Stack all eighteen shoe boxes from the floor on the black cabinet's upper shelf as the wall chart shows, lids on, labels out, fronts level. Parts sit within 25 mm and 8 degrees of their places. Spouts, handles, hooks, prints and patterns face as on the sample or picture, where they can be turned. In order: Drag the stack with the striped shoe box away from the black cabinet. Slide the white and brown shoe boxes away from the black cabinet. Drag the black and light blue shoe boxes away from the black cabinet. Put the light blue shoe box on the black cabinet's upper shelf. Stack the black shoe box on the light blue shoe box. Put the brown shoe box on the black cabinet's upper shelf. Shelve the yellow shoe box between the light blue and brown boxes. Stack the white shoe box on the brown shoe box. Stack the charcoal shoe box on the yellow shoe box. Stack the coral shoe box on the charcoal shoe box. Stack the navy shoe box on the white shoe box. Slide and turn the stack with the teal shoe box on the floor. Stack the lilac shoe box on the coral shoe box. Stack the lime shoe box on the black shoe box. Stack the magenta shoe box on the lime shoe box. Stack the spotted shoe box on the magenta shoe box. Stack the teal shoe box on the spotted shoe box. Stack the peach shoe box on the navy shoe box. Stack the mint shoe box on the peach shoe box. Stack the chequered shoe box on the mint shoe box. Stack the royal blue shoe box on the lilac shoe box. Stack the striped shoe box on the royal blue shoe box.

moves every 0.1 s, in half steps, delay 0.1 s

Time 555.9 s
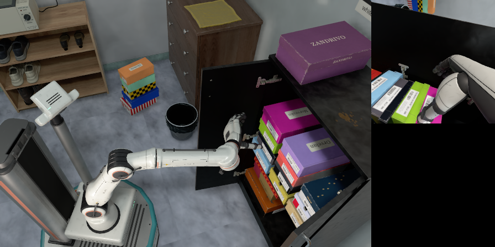C550 R574776461581544540456500590136t521484675i530647677m506648677r482649672l461644647e437741401

R410526461499482503500t500483489i500516490m500517489r501512492l499519487
R405526462499482503500t503482490i500514490m500515488r501513490l497523483
R406526464499482503500t501487491i500513489m500513490r500508493l498515488
R405528465497482502500t501493494i500509492r500510492
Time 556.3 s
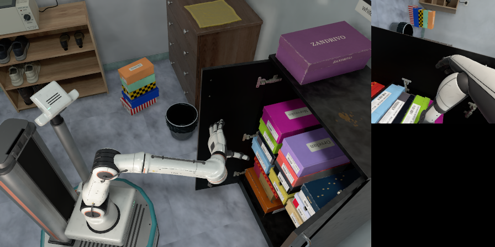C550 R554782454575544549445500584136t523462664i530667665m506669663r483666661l460664633e425736398

R401530467497480502500t498498496r500508494l499506494
R404530470498482504500t499500499
R405534472499482503500t499500500l499503497
R404536475499482503500
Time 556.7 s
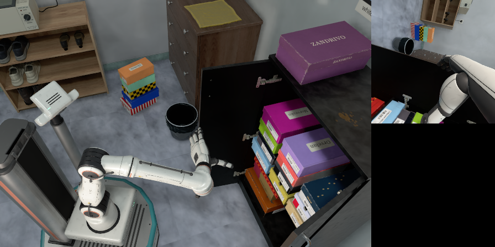C550 R533788447568545558435500576136t522457658i530674659m506675660r483675654l459671626e414732397

R407540475498484504500
R409546479497486502500
R411554482497486502500
R417562488498488504500
